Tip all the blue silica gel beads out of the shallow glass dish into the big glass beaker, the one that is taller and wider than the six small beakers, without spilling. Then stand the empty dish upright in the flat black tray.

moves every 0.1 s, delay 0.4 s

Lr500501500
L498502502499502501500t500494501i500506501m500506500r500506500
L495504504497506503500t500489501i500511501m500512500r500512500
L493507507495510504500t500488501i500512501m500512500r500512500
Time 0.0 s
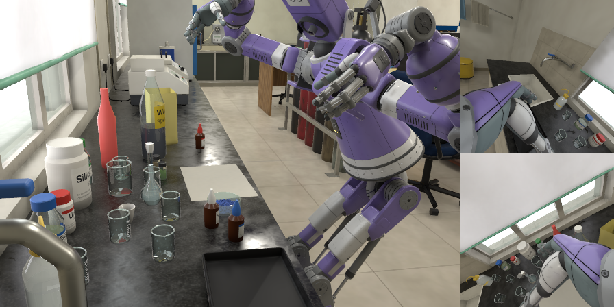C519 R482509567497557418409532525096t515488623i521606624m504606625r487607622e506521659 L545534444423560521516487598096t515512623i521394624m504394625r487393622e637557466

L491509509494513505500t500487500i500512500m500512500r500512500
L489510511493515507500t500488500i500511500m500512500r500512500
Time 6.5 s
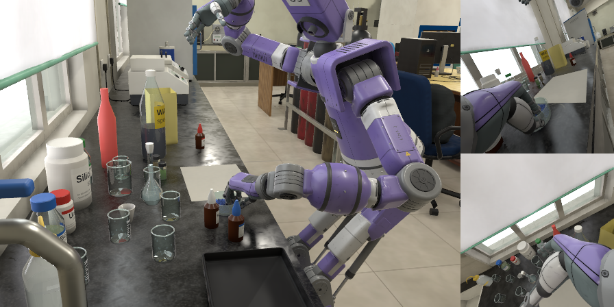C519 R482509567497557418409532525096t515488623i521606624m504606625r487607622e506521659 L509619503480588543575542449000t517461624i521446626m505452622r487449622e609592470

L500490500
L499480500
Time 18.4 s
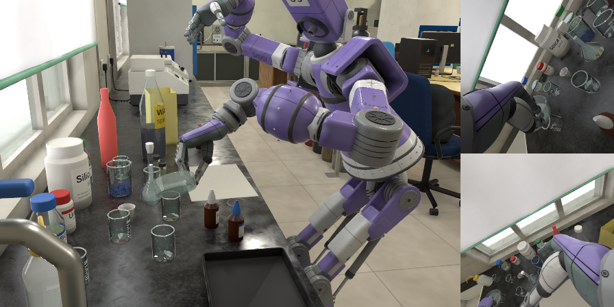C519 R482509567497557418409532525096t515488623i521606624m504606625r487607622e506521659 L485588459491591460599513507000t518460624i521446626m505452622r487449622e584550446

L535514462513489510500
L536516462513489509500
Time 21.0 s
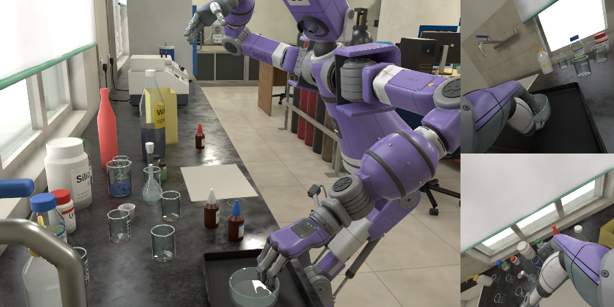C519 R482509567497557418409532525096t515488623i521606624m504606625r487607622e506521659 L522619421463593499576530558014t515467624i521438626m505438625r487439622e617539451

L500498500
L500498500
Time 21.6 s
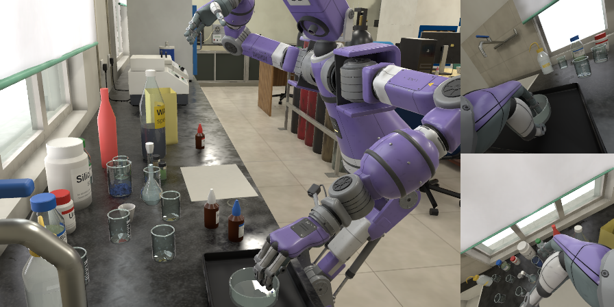C519 R482509567497557418409532525096t515488623i521606624m504606625r487607622e506521659 L522618421463593499576530558022t515472624i521435625m504435625r487435622e617539451

L498499504t500495500i500505500m500505500r500505500
L499500502i500505500m500505500r500505500
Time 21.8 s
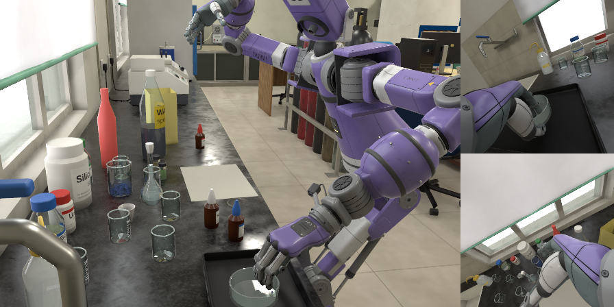C519 R482509567497557418409532525096t515488623i521606624m504606625r487607622e506521659 L522618421463593499576530558022t515472624i521435625m504435625r487435622e617539451

Lt500496500i500505500m500505500r500505500
Lt500497500i500505500m500505500r500505500
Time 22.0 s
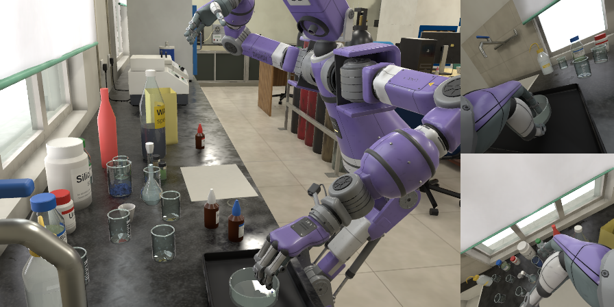C519 R482509567497557418409532525096t515488623i521606624m504606625r487607622e506521659 L522618422461592498575533558022t515472624i521435625m504435625r487435622e619541452

L500500500t500497500i500506500m500505500r500505500
Lt500496501i500506500m500506500r500505500
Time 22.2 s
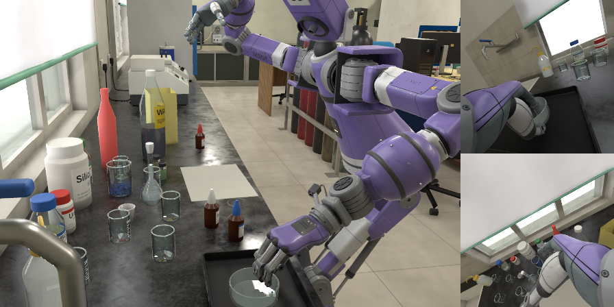C519 R482509567497557418409532525096t515488623i521606624m504606625r487607622e506521659 L521618423459591498574535557015t515468624i521439625m504438626r487438622e620542452

Lt500496500i500506499m500506499r500505500
Lt500499500i500503500m500502500r500505500
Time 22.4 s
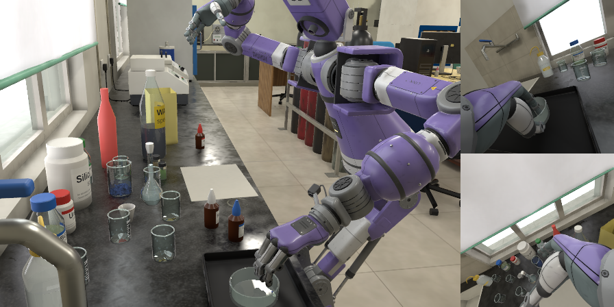C519 R482509567497557418409532525096t515488623i521606624m504606625r487607622e506521659 L521618423459591498574535557011t515467624i521440626m504440626r487440622e620542452

Lt501486494i499510496m500503498r500505500
Lt503471486i499518491m500506496r501505498
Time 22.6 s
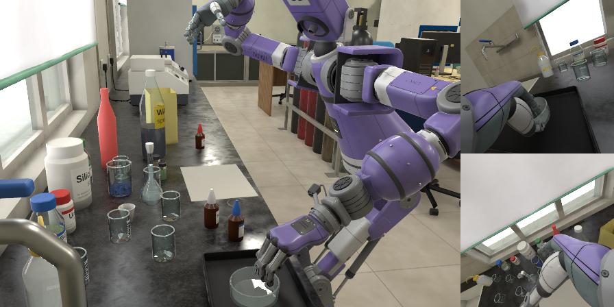C519 R482509567497557418409532525096t515488623i521606624m504606625r487607622e506521659 L521618423459591498574535557006t515465624i521443626m504444626r487444622e620542452

Lt505462478i498523487m501509494r502507497
Lt504471485i500519491m500505497
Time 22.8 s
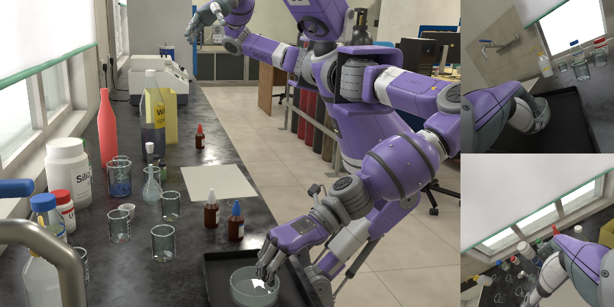C519 R482509567497557418409532525096t515488623i521606624m504606625r487607622e506521659 L521618423459591498574535557001t515463625i521446626m504448625r487447622e620542452

Lt502476489i500518492m500504498r501504498
Lt501477489
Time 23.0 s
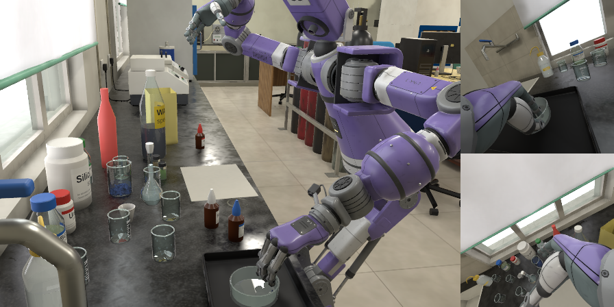C519 R482509567497557418409532525096t515488623i521606624m504606625r487607622e506521659 L521618423459591498574535557000t515463624i521446626m504449625r487448622e620542452

hold
hold
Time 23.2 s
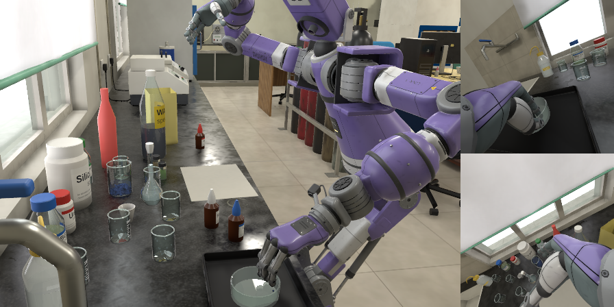C519 R482509567497557418409532525096t515488623i521606624m504606625r487607622e506521659 L521618423459591498574535557000t516460623i519446625m504451623r488450622e620542452

L495493504499502499500
L491484509497503498500t500475489i496516493m500503499r500506497
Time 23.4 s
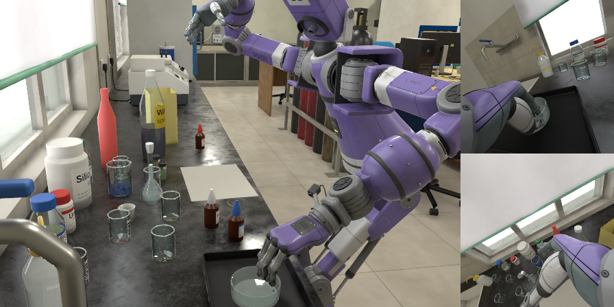C519 R482509567497557418409532525096t515488623i521606624m504606625r487607622e506521659 L521618423459591498574535557000t517460623i522446626m504451623r488450622e620542452

L485476515496505497500
L480470520495507496500t499474487i496518491m500503498
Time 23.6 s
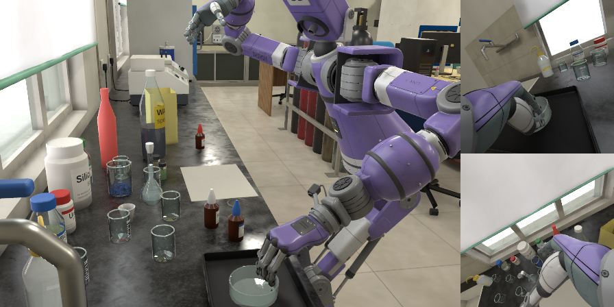C519 R482509567497557418409532525096t515488623i521606624m504606625r487607622e506521659 L521618423459591498574535557000t517461623i524447626m504451623r488449622e620542452

L474468525493510495500t499472485i497521489m501505497r502507497
L468468529492512494500t499469483i497524487m501506496
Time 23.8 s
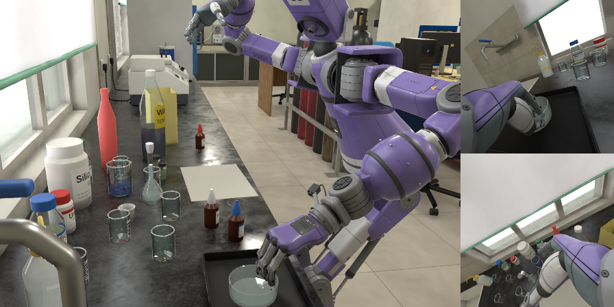C519 R482509567497557418409532525096t515488623i521606624m504606625r487607622e506521659 L520616424460592497575534556000t518461623i524447626m504451623r488448622e618539452

L463471531491512493500t499469483i498526487
L459475533490513492500i499527486m500507496
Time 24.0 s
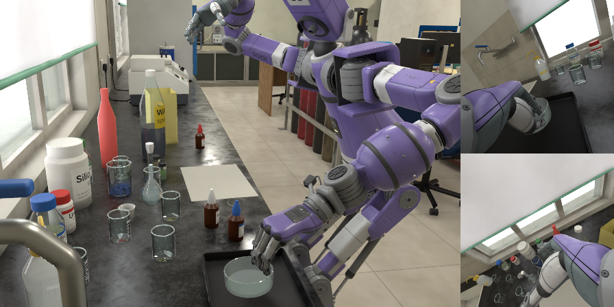C519 R482509567497557418409532525096t515488623i521606624m504606625r487607622e506521659 L518612426462592496577535553000t518460623i523446626m504451624r487449622e617536451

L458479533490514492500t497470484
L458481534490514493500
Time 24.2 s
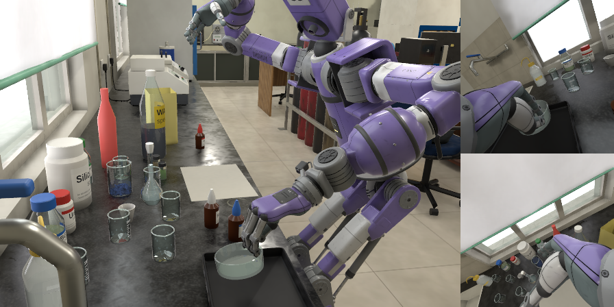C519 R482509567497557418409532525096t515488623i521606624m504606625r487607622e506521659 L511604433466594494584533543000t519458622i520446626m504451623r488451621e612529450

L457481535490514493500
L457482534490514493500
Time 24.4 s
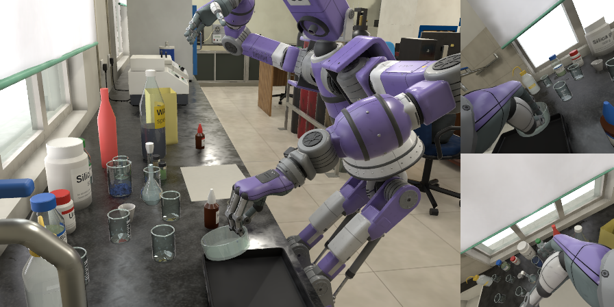C519 R482509567497557418409532525096t515488623i521606624m504606625r487607622e506521659 L503598440471595490589531533000t520457622i520445626m504451623r488452621e605529448

L458483534490514492500t496471484
L459483534490514492500e442532508
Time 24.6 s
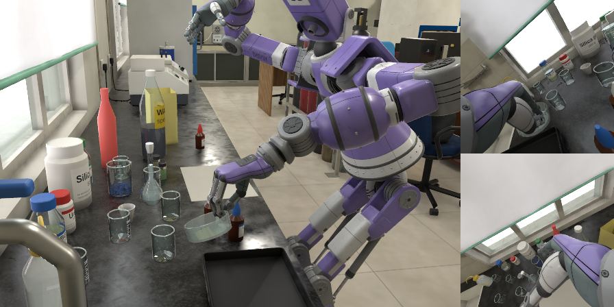C519 R482509567497557418409532525096t515488623i521606624m504606625r487607622e506521659 L497595445475596487593528525000t519457622i520445626m503451623r488452621e602531447

L460484535490514492500e440521513
L460486538489515492500t495471484m502507496e437515519
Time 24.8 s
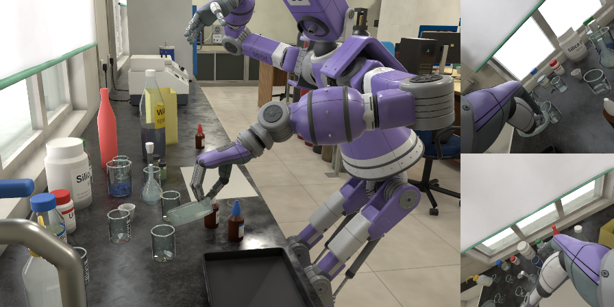C519 R482509567497557418409531525096t515488623i521606624m504606625r487607622e506521659 L488591452478596483596524513000t519457622i520445626m503451623r488451621e594539445

L463489537489514493500e443507522
L464491538490514493500
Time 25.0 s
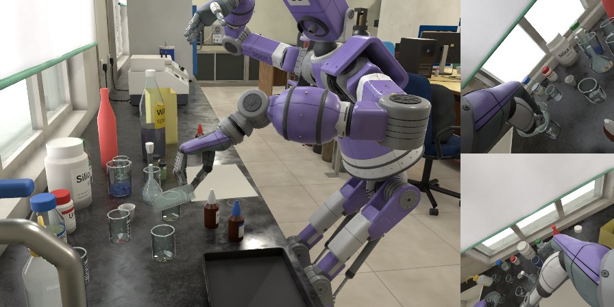C519 R482509567497557418409531525096t515488623i521606624m504606625r487607622e506521659 L479588459482596478598518502000t519457622i520445626m503451623r488451621e582549446

L465492539490514492500t494471484m500507496
L468495539490513492500
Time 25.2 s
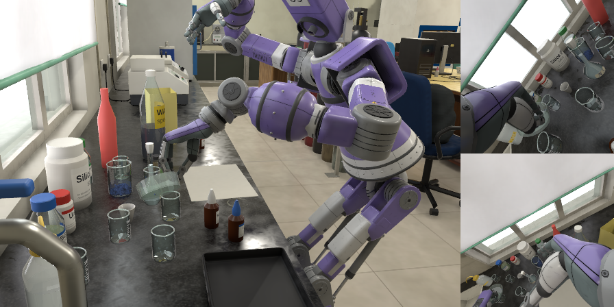C519 R482509567497557418409532525096t515488623i521606624m504606625r487607622e506521659 L468583469486595472599510487000t519457622i520445626m503451623r488451621e562555451

L468496541490514492500
L470498542490514493500t493472484i498527485r500505497
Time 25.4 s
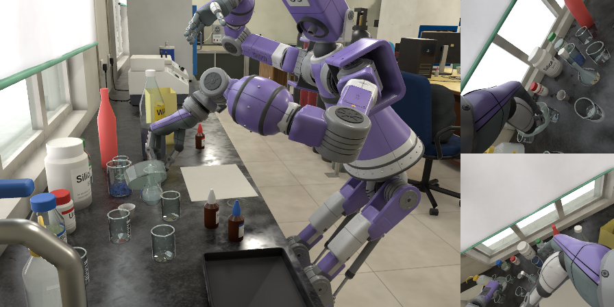C519 R482509567497557418409531525096t515488623i521606624m504606625r487607622e506521659 L460581476488593465597503476000t519457622i520445626m505451623r488451621e550556456

L473500541490514493500
L474501541490514493500
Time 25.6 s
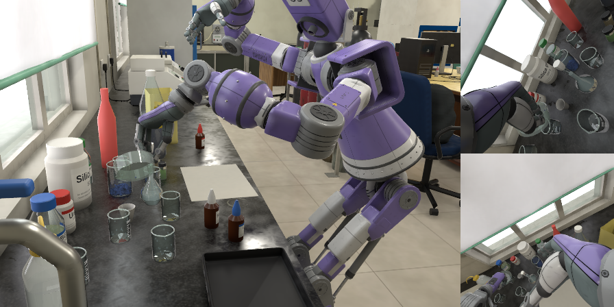C519 R482509567497557418409532525096t515488623i521606624m504606625r487607622e506521659 L453580485491591460594495466000t519457622i520445626m504451623r488451621e540555463

L477502537491512494500
L481502533492510494500t492471484i498526486r501506497
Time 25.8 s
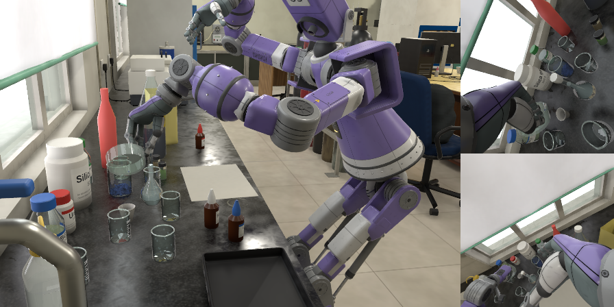C519 R482509567497557418409532525096t515488623i521606624m504606625r487607622e506521659 L447579491492589455591488459000t519457622i520445626m503451623r488451621e534554467

L486502524494508496500
L490501518496506497500
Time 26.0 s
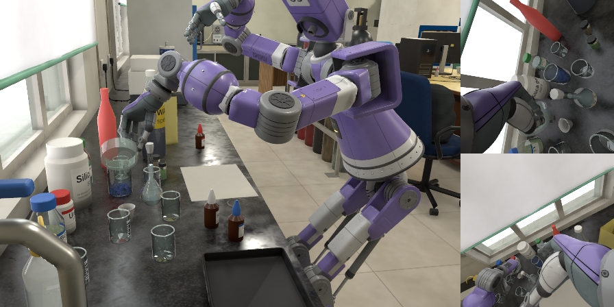C519 R482509567497557418409532525096t515488623i521606624m504606625r487607622e506521659 L440579502492585448583478450000t519458622i521446626m503451623r487451621e523551480

L495501509
Lt491471484m501508495r502507497
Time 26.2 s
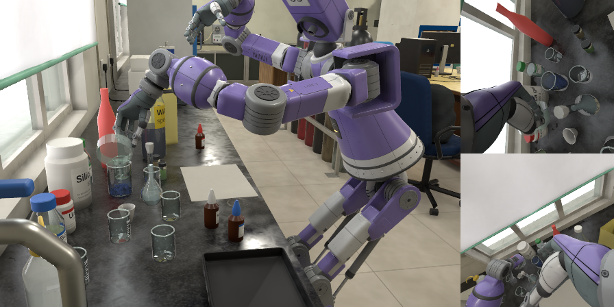C519 R482509567497557418409532525096t515488623i521606624m504606625r487607622e506521659 L436579508491583445579472445000t519458623i521446626m503451623r487450621e520550485

hold
hold
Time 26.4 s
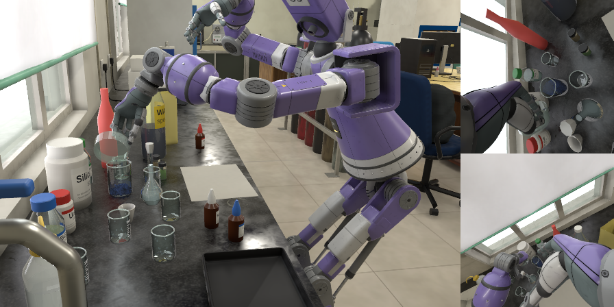C519 R482509567497557418409532525096t515488623i521606624m504606625r487607622e506521659 L433580514491580441573465442000t518458622i520446626m503451623r487451621e515547494

Lm503509495
hold
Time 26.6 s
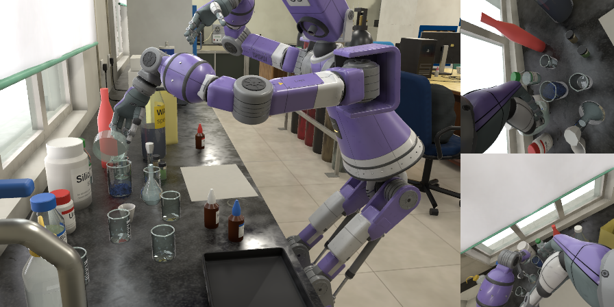C519 R482509567497557418409532525096t515488623i521606624m504606625r487607622e506521659 L432580516491580440572464441000t518458623i520446626m503451623r487451621e515547495

hold
Lm500506496
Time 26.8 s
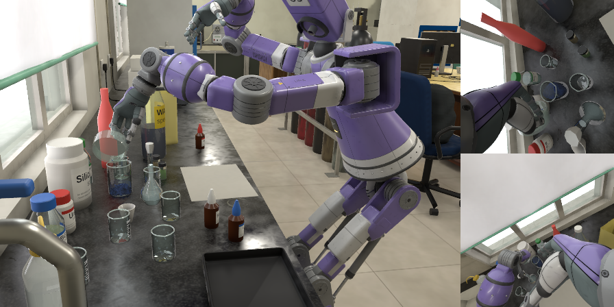C519 R482509567497557418409532525096t515488623i521606624m504606625r487607622e506521659 L432580516491580440572464441000t518458623i520446626m502451623r488451622e515547495

hold
hold
